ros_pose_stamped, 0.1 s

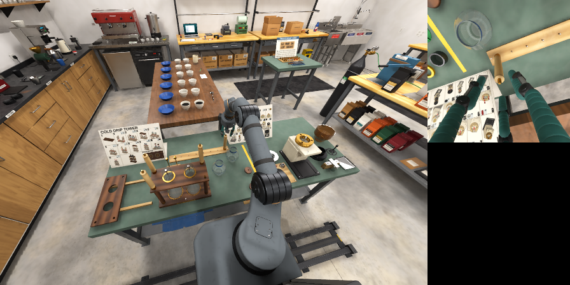R 756 -122 218, 25 -5 -97, -35 93 -13, 56. Base. Camera 17 150 953, 66 -16 -73, -23 -97 0
pose: {position: {x: 0.7562, y: -0.1218, z: 0.2180}, orientation: {x: -0.186, y: 0.974, z: -0.046, w: 0.117}}
gripper: {position: 0.0563}
base: {forward: 0.0000, left: 0.0000, turn_left: 0.000}

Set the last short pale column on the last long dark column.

pose: {position: {x: 0.7613, y: -0.1221, z: 0.2007}, orientation: {x: -0.186, y: 0.974, z: -0.046, w: 0.117}}
